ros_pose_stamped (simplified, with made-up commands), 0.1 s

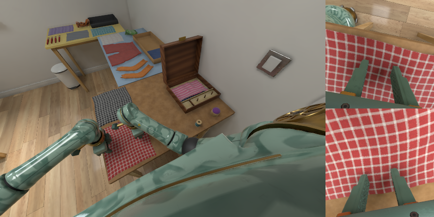R 383 -17 34, 0 -1 -100, 100 2 0, 37. L 382 150 34, 0 0 -100, 100 0 0, 37. Base. Camera 112 -32 620, 51 -25 -82, -45 -89 0
right_pose: {position: {x: 0.3826, y: -0.0169, z: 0.0345}, orientation: {x: 0.700, y: 0.714, z: -0.003, w: 0.001}}
right_gripper: {position: 0.0365}
left_pose: {position: {x: 0.3815, y: 0.1501, z: 0.0345}, orientation: {x: 0.706, y: 0.709, z: 0.000, w: 0.001}}
left_gripper: {position: 0.0374}
base: {forward: 0.0000, left: 0.0000, turn_left: 0.000}

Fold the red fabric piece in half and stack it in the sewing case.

right_pose: {position: {x: 0.3816, y: -0.0173, z: 0.0201}, orientation: {x: 0.700, y: 0.714, z: -0.002, w: 0.001}}
left_pose: {position: {x: 0.3805, y: 0.1497, z: 0.0201}, orientation: {x: 0.706, y: 0.709, z: 0.000, w: 0.002}}
